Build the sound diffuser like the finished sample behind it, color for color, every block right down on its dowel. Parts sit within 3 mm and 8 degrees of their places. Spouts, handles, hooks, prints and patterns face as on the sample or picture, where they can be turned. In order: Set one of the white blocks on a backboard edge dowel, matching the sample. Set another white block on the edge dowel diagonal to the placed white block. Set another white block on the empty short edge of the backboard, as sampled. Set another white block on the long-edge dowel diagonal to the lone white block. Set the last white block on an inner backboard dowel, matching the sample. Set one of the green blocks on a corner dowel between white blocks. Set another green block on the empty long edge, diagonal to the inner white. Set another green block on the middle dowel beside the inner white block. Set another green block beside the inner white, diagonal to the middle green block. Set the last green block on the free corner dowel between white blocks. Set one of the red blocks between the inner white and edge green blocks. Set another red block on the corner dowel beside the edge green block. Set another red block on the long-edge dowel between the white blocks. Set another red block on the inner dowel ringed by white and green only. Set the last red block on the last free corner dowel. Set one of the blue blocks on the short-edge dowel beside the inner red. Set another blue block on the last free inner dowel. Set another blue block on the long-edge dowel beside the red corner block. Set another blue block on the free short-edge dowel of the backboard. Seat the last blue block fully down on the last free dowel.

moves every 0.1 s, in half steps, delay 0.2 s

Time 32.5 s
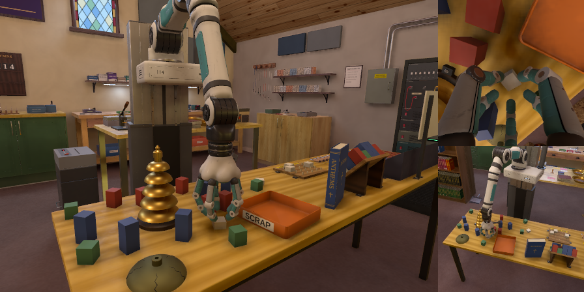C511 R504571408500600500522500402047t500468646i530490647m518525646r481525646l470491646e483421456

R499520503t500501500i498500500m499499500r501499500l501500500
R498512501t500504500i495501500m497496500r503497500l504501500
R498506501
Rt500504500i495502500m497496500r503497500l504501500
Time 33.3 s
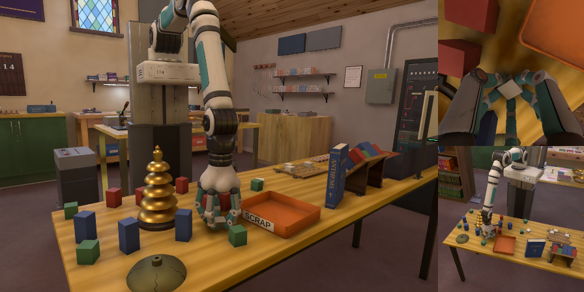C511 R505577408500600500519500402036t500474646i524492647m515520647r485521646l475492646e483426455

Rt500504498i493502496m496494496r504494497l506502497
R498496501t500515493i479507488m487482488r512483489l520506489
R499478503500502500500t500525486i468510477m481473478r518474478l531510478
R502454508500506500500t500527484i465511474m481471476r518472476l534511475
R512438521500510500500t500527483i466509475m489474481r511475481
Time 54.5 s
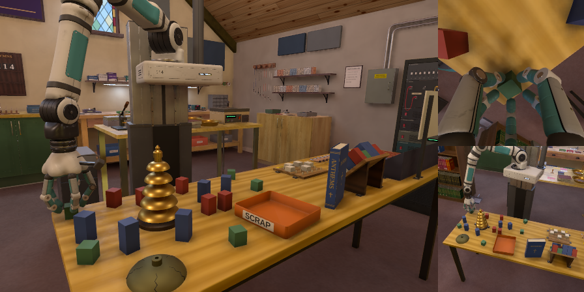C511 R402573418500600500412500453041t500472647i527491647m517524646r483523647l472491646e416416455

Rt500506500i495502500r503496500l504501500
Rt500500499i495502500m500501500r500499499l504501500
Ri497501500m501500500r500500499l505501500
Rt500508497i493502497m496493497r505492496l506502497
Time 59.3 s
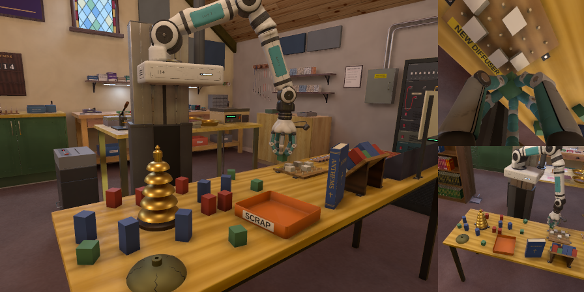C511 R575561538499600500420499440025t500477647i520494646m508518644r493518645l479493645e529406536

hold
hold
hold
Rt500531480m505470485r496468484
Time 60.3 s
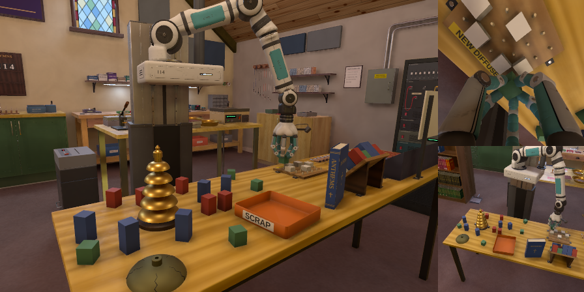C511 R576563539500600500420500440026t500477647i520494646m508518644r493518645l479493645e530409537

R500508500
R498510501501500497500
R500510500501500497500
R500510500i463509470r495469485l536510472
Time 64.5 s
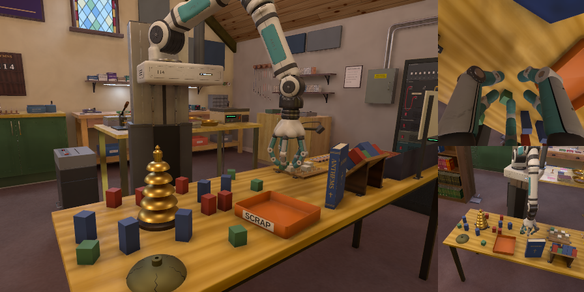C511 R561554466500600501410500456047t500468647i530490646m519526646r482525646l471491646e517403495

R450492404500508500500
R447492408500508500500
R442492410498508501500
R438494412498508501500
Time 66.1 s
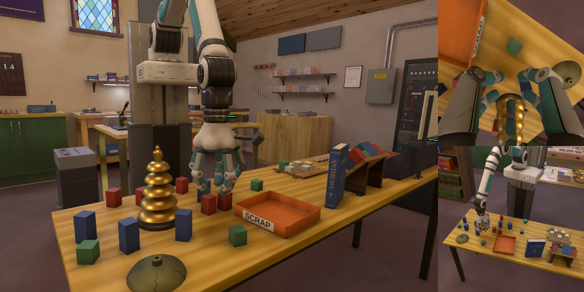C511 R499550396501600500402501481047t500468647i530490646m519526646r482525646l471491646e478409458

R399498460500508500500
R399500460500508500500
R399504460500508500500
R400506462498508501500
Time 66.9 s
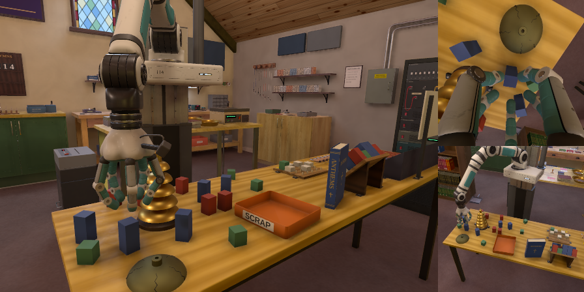C511 R455552378500600500400500493047t500468647i530490646m519526646r482525646l471491646e453416450

R436544477498506501500
R457548485498506501500
R479540492
R490530498498502501500
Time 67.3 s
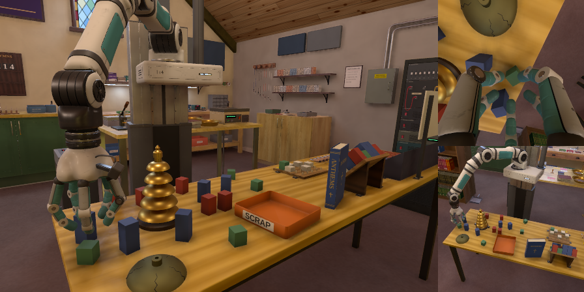C511 R439561371500600500400500498047t500468647i530490646m519526646r482525646l471491646e443428447

R498514501
R501502502
hold
hold
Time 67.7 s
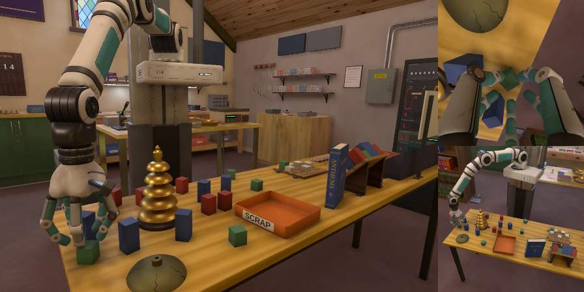C511 R437567370500600500400500500047t500468647i530490646m519526646r482525646l471491646e441436446

hold
hold
R502498504
hold
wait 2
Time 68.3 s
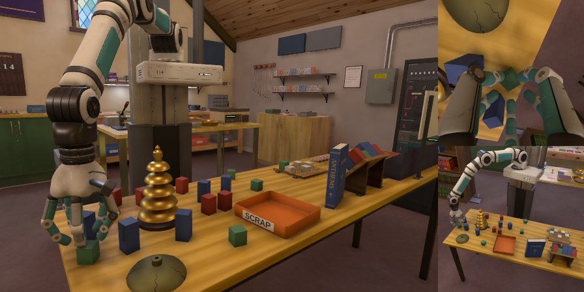C511 R437567371500600500400500500047t500468647i530490646m519526646r482525646l471491646e442436446

R499510503
R499522503
R500524504
R501516502t500502500i499500500r500499500l501500500
R501512502t500505500i496501500m498497500r502497500l504501500
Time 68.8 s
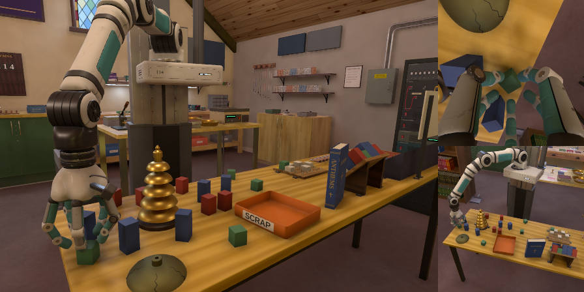C511 R437570371500600500400500500047t500468647i530490646m519526646r482525646l471491646e442438446

R501506502
Rt500505500i496502500r503497500l504501500
Rt500505500i496502500m498497500r503497500l504501500
Rt500505500i496502500m498497500r503497500l504501500
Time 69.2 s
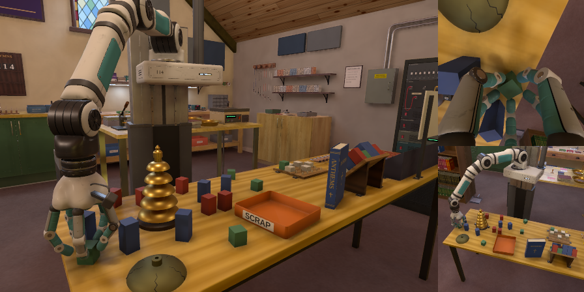C511 R437573371500600500400500500042t500472647i528491646m517524646r483523646l473491646e442441446

Rt500505500i496501500m498497500r502496500l504501500
Rt500499500i496501500m498496500r499500500l504501500
Ri495501500m501500500l499500500
R499496503t500508496i492503496m495493496r506491496l508503496
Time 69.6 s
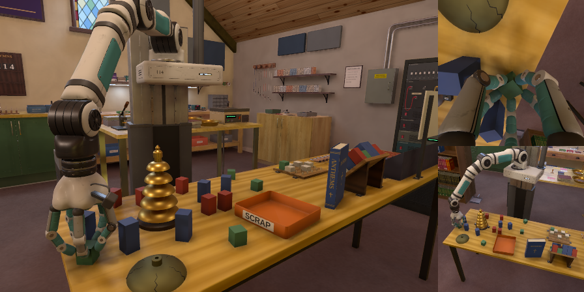C511 R437573371500600500400500500035t500476647i523493647m516522647r485521647l477492647e442441446

R501478502t500519491i478507487m487481488r515479487l522507487
R504454503500498500500t500527484i468510476m480472478r521470477l534511476
R509432505500496500500t500528483i467510475m481471477r519470476l535511475
R516420510500494500500m486472480r514471478l534510475
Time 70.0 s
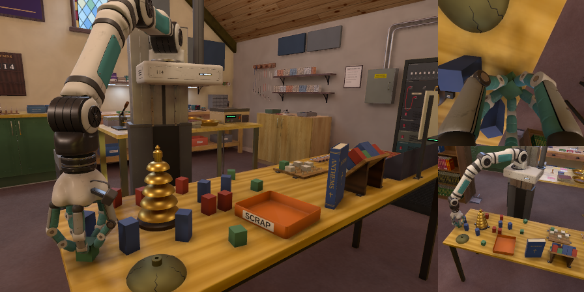C511 R437570371500600499400500500030t500477646i521494646m512520645r489520646l478493646e442439446

R533412518502494499500i467510475m492473483r508471481
R551412524502492499500m493472483
R568424532500492500500m494472483r507470481
R581440539500492500500
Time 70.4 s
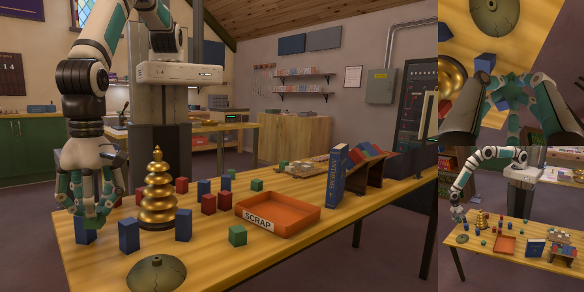C511 R443553373500600500400500495026t500478646i520494645m507519643r494519644l479494646e444423448

R591458543502492499500m495471483r505469481
R596472543502492499500
R597484545500492500500t500528482m496471483r504469481l534510474
R598490546500492500500i467511474m497471483r503469481
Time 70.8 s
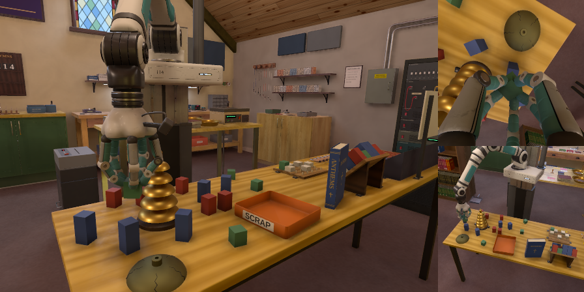C511 R461541381500600500401500489026t500477646i520494645m507519643r494519644l479494646e453407453

R598496546502492499500m498471484
R598502546502492499500m499470484r502468482
R597504549500492500500
R594504553500492500500m500470484r500468482l535511473
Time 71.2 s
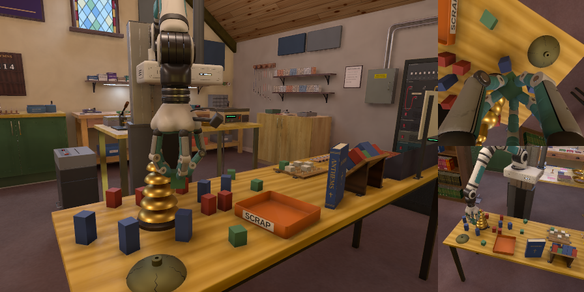C511 R483540391500600500402500483026t500477646i520494645m507519643r493519644l479494646e465402457

R592504553500492500500m501470484
R591506556499492498500i467512474m502470484r499467482
R590506559501492497500
R587506561502492499500t500529481i466512473m503469484r497467482
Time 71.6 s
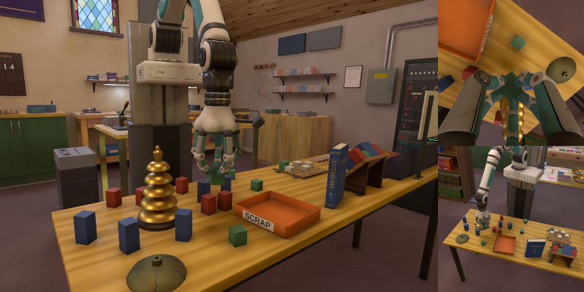C511 R505541402499600500403499477026t500477646i520494645m507518644r493518644l479494646e477400462

R584506564500492500500m504469484l535512472
R583506567499492498500m505469485r496467482
R582506569499492498500
R578506571502492499500
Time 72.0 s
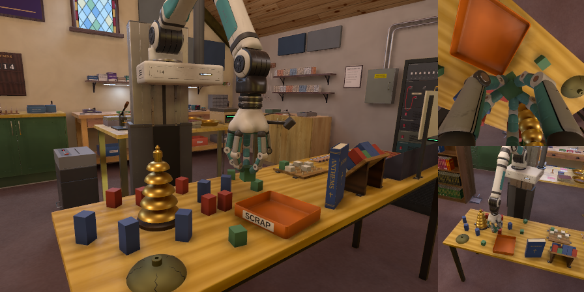C511 R524543416499600500404499471026t500477646i520494645m508518644r493518644l479494646e489400468

R576508575502492499500
R572508576500492500500
R569508580500492500500
R568508583501492497500
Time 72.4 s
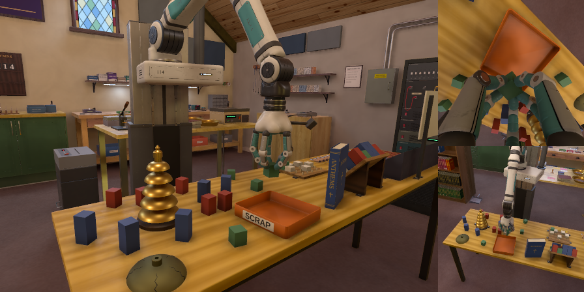C511 R542545432499600500406499465026t500477646i520494645m508518644r493518644l479494646e499401476

R565508584501492497500
R561508586500492500500
R560508589500492500500
R558508590502492499500
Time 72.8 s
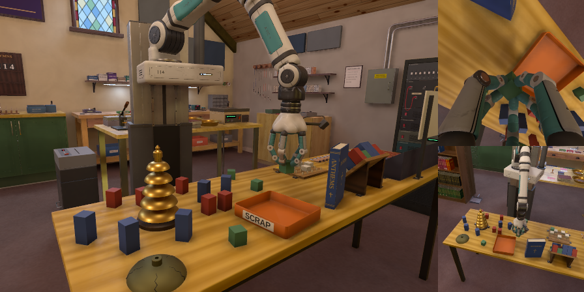C511 R558548450500600500409500459026t500477646i520494645m508518644r493518644l479494646e509402485

R555510591501492497500t500530480r495467483l536511472
R551510593501492497500
R549510594500492500500
R548510595500492500500
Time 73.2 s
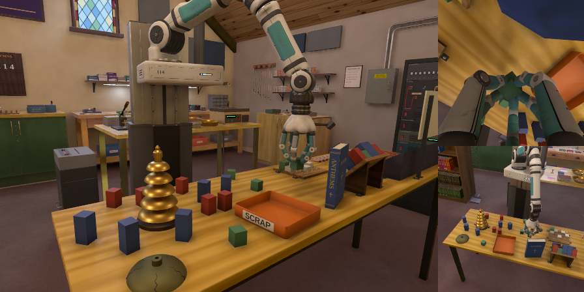C511 R571550470500600500411500453026t500477646i520494645m508518644r493518644l479494646e518404496

R547510597502492499500
R547510597502494499500m505470486l536510472
R546512596500494500500
R545514594499492498500
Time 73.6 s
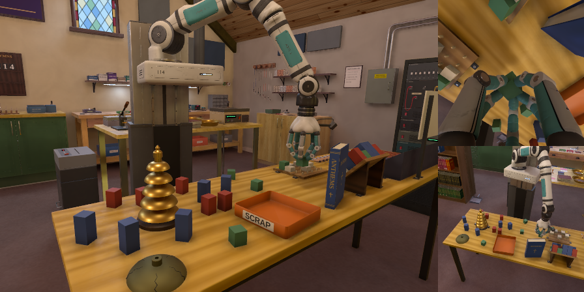C511 R583553491500600500414500448026t500477646i520494645m508518644r493518644l479493646e525407508

R542518593501492497500
R541520589502492499500
R534522575502494499500
R528522558502494499500i466511473r495468484
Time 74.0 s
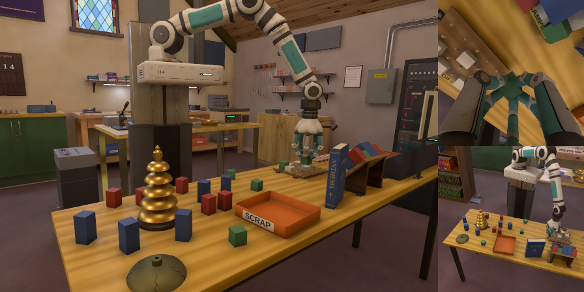C511 R593557512500600500417500444026t500477646i520494645m508518644r493518644l479493646e530413520

R515520537
R509518523499498498500
R503510510
hold
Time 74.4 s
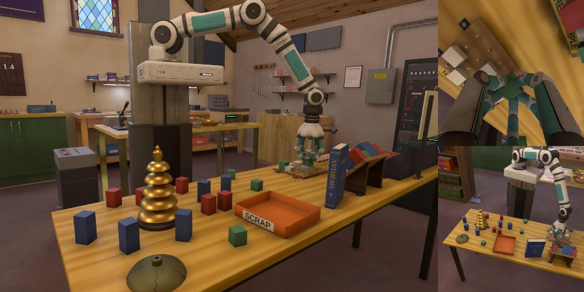C511 R599562523499600500419500441026t500477646i520494645m508518644r493518644l479493646e533420527

hold
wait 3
R495496498
hold
Rt501530479i465510473m506471487r495469485l536510471
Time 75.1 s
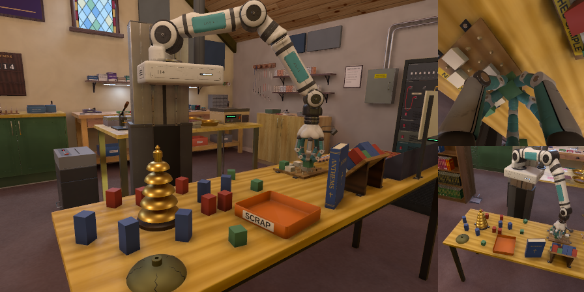C511 R599563523500600500420500440026t500477646i520494645m508518644r493518644l479493646e534422528

R498498501
hold
R498500501
R499506503502498499500
R499510503
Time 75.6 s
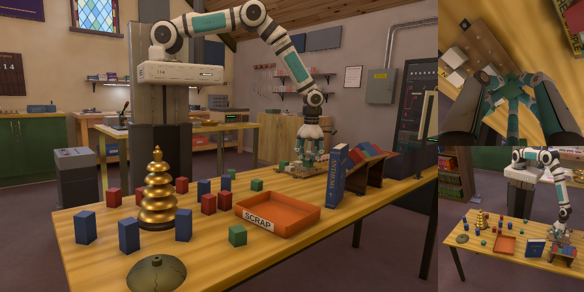C511 R599563523500600500420500440026t500477646i520494645m508518644r493518644l479493645e534421528

R498510501
R498508501
R498508501
R498512501
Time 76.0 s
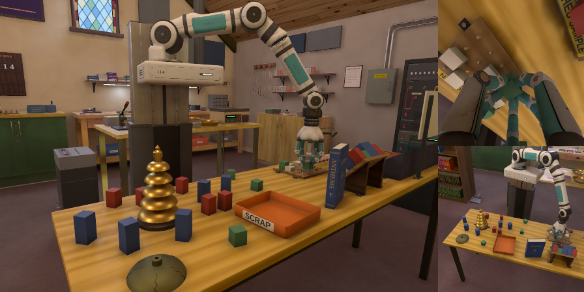C511 R599566523500600501420501440026t500477646i520494645m508518644r493518644l479493645e534424528

R498514501
R496516502t501531479r494469485l537509471
R496518502t501531479l536508472
R496528500
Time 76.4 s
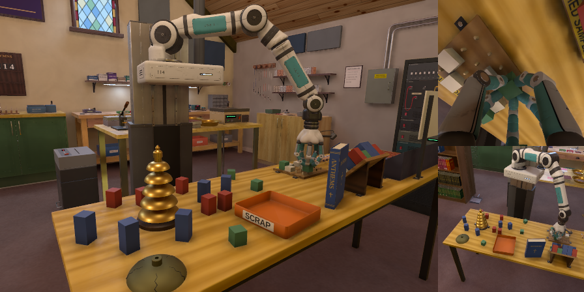C511 R599569524500600501420501440026t500477646i520494645m508518644r493518644l479493645e534426528

R494534501t501531479l535508474
R494534501t500527483i468510476m486474479r514472478l533511476
hold
hold
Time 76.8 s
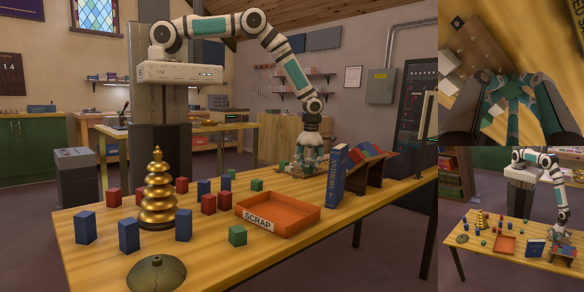C511 R599571523501600500420501440026t500478646i520494645m508519644r493519644l479494645e535429528

hold
R494520501t500520489i475507484m489479486r511478485l526507484
R494512501t500507497i491503496m497492496r504491496l510502496
R496506500t500499500i500500501m500499500r500499500l500499500
R496502500i500499500m501500500r499500500
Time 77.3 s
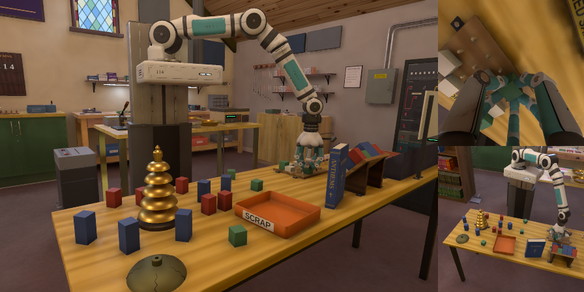C511 R599571524501600501420501440026t500479645i520495645m506520643r494520644l479495645e535429528

R496500500t500499500i500499500l500499500
R498496501i500499499m500500499r499500500l500500499
R498494501t500498499i502499499m501502499r498502499l498499499
R498490501t500497499i502499499m502502499l497499499
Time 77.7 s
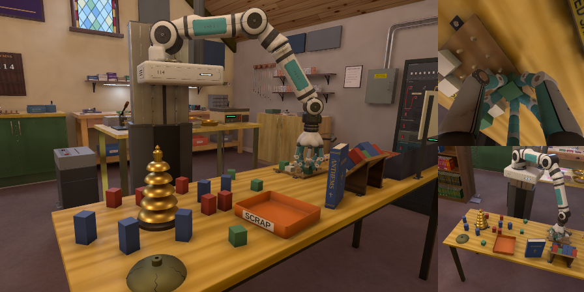C511 R599571524500600501420501440030t500476646i523495646m508522644r493522645l477494646e535429528

R498474501i502499499m502502500r498502499
R496458500498500501500t500499500i501499500r499501500
R485454492t500499501i502499501m503500502r497501502l499499501
R471460481500498500500t500496501i504498501m506501502r493502502l497498501
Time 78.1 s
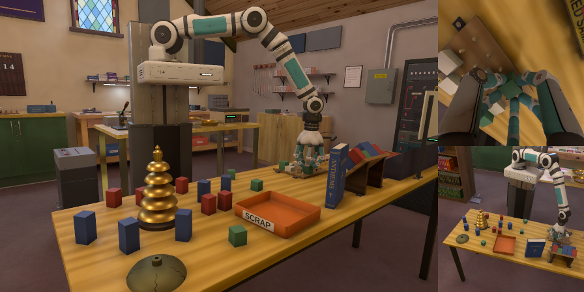C511 R599569524501600501420501440035t500473645i524494645m509523643r491523644l475493645e534426528

R452470465500496500500t500496501i505498501m507502502r492502502l496497501
R437478452500494500500i504498501m506502502l497498501
R425484445500494500500r496501501
R418486440500494500500i501499501
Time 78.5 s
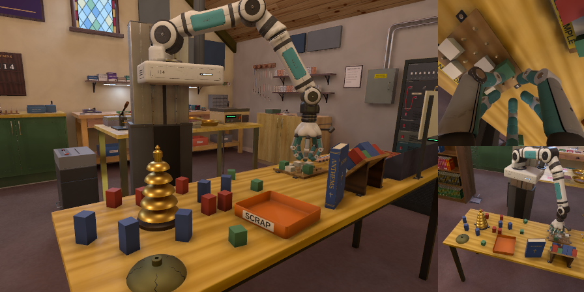C511 R593560519500600500421500439042t500470646i528492646m514524645r486525646l472492646e532416525

R415490439501494502500t500499500
R415496439499494503500m501500500
R417500438498494501500
R417504438500494500500
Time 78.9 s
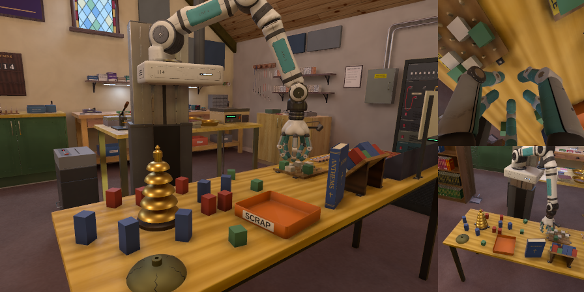C511 R576558506500600501424501435046t500469646i530491647m518526646r482526646l470491646e527406517

R415508439500494500500
R417510438500494500500
R421514442498494501500
R426518447498494501500
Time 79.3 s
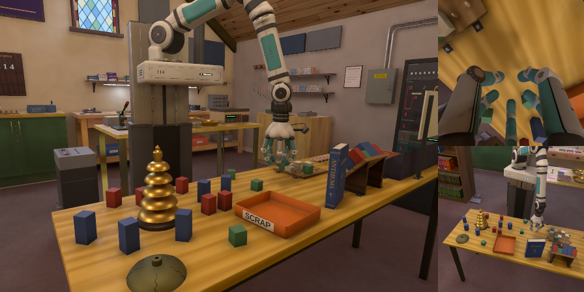C511 R558559492500600500427501431047t500468646i530491647m518525646r482526646l470491646e521402506

R436520455
R450522464500496500500
R469522477
R482520491
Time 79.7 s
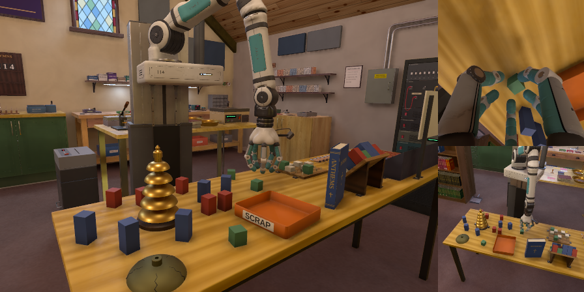C511 R542563481500600500430500428047t500468646i530491647m518525646r482526646l470491646e516402495

R492510497
hold
R498498501
hold
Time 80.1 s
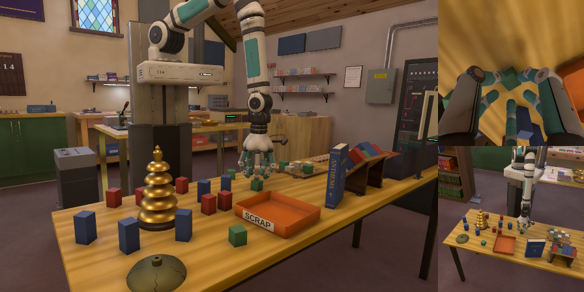C511 R538567477500600500431500428047t500468646i530491647m518525646r482526646l470491646e516406491

hold
hold
R498510501
R497522499
R497524499
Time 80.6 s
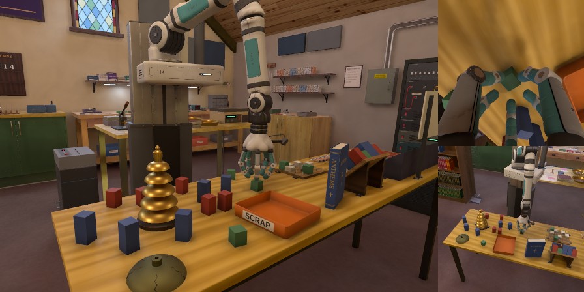C511 R538567477500600500431500428047t500468646i530491647m518525646r482526646l470491646e516406491

R498518501t500501500i498500500m499499500r500499500l501500500
R496512502t500504500i495501500m497496500r502496500l504501500
R498506501
Rt500504500i495502500m497496500r503496500l504501500
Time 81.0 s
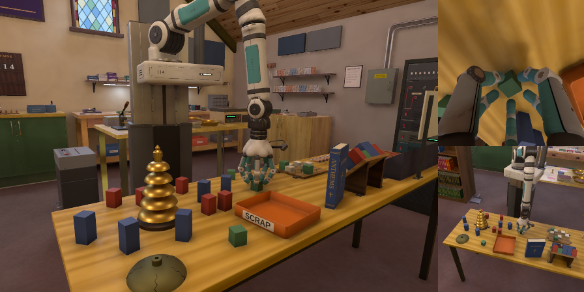C511 R538572477500600500431500428046t500469646i529491647m518525646r482525646l471491646e517410490

Rt500504500i495502500m497496500r503496500l504501500
Rt500504500i495502499m497496500r503496500l504501500
Rt500504500i494502499m497496500r503496500l504501500
Rt500499500i497501500m501500500r501500500l504501500
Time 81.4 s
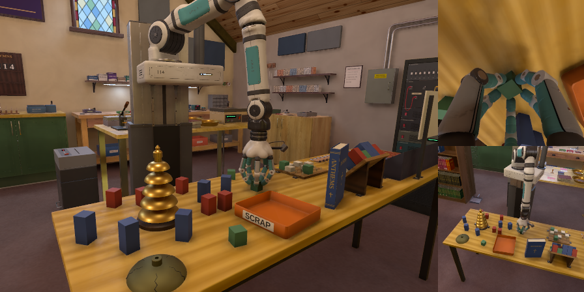C511 R538573477500600500431500428035t500474646i524492647m515520647r485521647l475492646e518411490

Rt500505498i493502497m496493497r504494497l507502497
R498496501t500515492i479507488m487481488r513482488l520507488
R499478503t500525486i468510477m480472477r519472478l531510478
R504458509t500527484i465511473m480471475r519471476l534511475
R521448525500502500500m485472478r514472479
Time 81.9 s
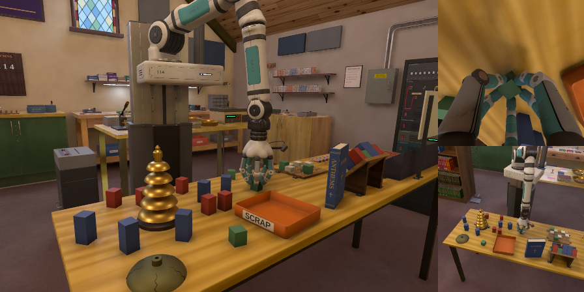C511 R538573477500600500431500428030t500475646i521493647m512518646r488518646l478493646e517411490

R534448544500504500500t500526484m489472480r511473480l533510476
R552456562500506500500m490472480r511472480
R561466573500506500500m491471480r510472480
R567474579500506500500
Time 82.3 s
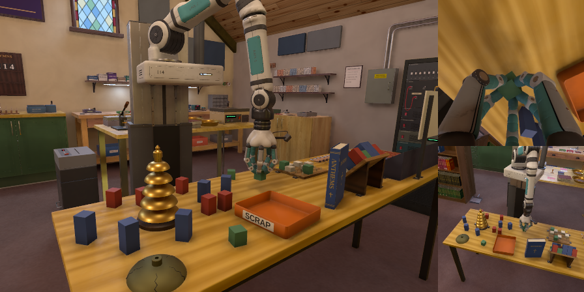C511 R542563482500600500430500429025t500476646i520494646m507517644r492517644l479493645e517402496

R568480581500506500500
R569486580500506500500i466510474m492470480r508471480
R569490580502504499500
R568494583502504499500m494470481r507471481
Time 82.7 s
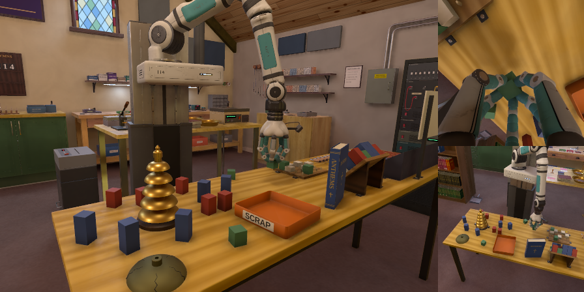C511 R557557499500600499427499432025t500476646i520494646m507517644r492517644l479493645e522400511

R568496583502506499500
R568500581500506500500m495470481r506471481l534510475
R569502580499506498500
R567508579501506497500t500526483i465511473m496470481r505470481
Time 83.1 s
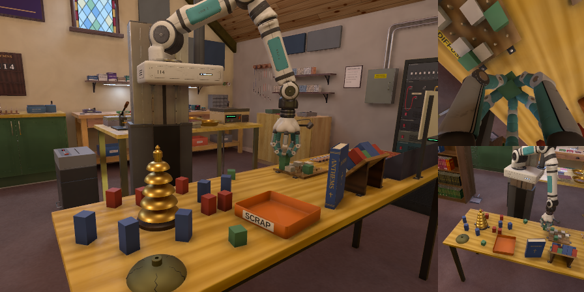C511 R573556517499600500424500435025t500476646i520494646m507517644r492517644l479493645e526403523

R562510574502506499500
R552514562m497469482r504470482l534511475
R541518549502502499500
R524520531501502497500m498469482r503470482l534511474
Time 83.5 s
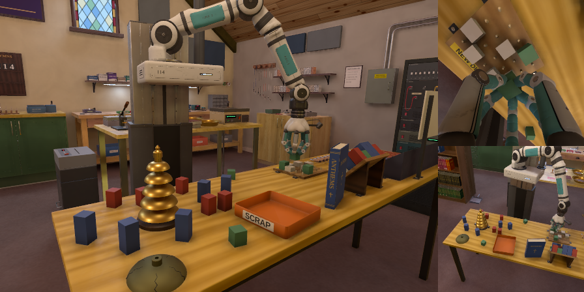C511 R588558534499600500421499439025t500475646i520494646m507517644r492517644l479493645e531411534

R512518516499502498500
R503510505t500527483i465511472m499469482r502470482
R499502503
R498498501502500499500m500469482r501470483l534512474
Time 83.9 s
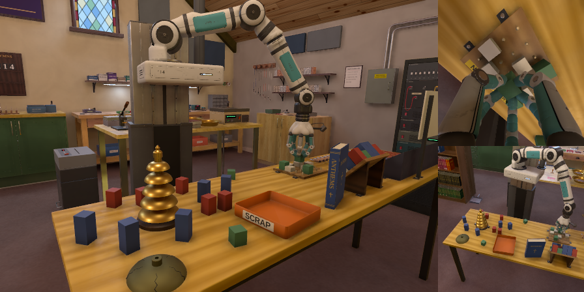C511 R595563542500600500420500440025t500475646i520494646m508517644r492517644l479493645e533419539

hold
R497498499i465512472m501469482r500469483
hold
R496502497502498499500m502468482r498469483l534512473
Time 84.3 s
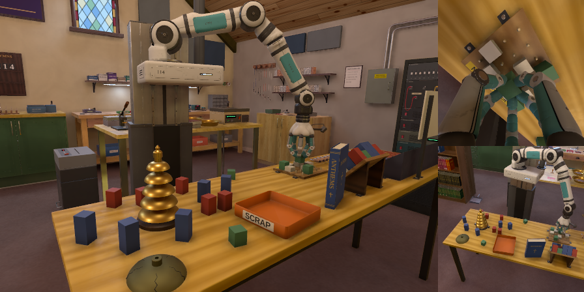C511 R595563542500600500420500440025t500475646i520493646m508517644r492517644l479493645e533419539

R498508496504498498500
R498512496i465512471m503469483
R499510498
R500510500
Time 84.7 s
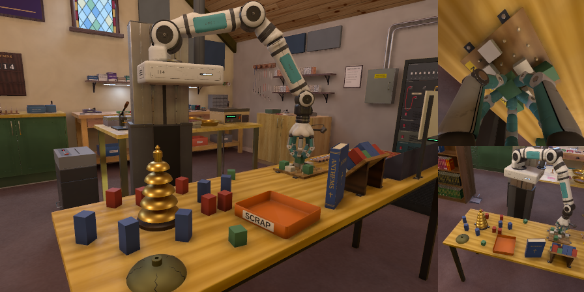C511 R595564542500600502421501439025t500475646i520494646m508517644r491517644l479493645e533420538

R500510500
R497512499
R496516500
R496518500
